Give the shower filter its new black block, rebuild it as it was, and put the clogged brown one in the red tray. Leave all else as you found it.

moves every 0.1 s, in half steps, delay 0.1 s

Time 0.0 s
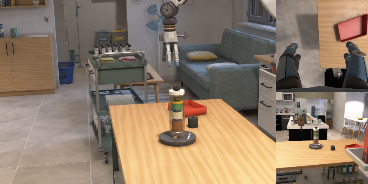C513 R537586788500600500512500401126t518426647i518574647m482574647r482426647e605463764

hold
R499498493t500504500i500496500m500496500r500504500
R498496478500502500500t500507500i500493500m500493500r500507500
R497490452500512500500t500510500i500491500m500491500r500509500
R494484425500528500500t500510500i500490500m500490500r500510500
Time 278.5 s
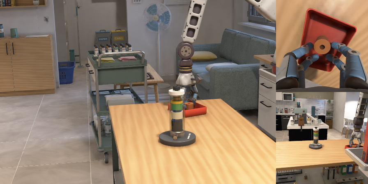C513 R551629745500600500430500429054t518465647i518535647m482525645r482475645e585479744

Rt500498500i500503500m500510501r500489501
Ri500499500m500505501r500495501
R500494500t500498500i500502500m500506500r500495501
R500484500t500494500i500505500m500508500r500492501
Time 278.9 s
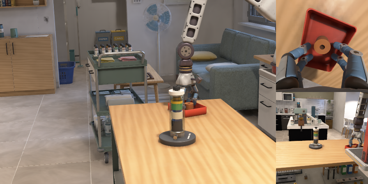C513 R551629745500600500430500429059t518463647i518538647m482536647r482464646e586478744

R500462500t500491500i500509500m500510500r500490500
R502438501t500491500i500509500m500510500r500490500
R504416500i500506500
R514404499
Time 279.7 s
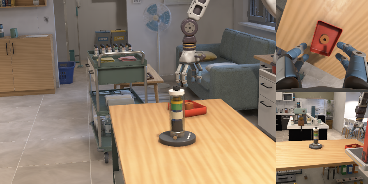C513 R557600745500600500430500429080t518452647i518548647m482548646r482452647e608458743

R512476500
R506490501
hold
hold
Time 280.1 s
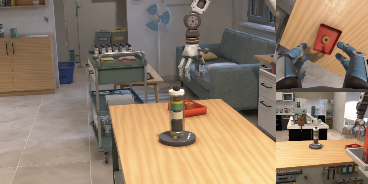C513 R559597745500600500430500429080t518452647i518548647m482548646r482452647e611455743

hold
hold
hold
hold
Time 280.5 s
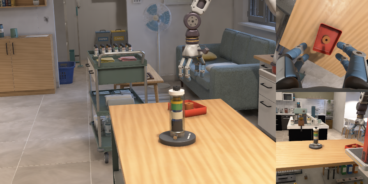C513 R559597745500600500430500429080t518452647i518548647m482548646r482452647e611455743

hold
hold
hold
hold
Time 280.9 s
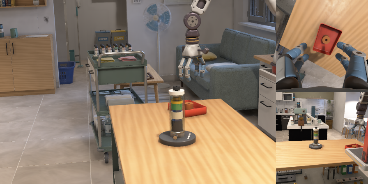C513 R559597745500600500430500429080t518452647i518548647m482548646r482452647e611455743

done
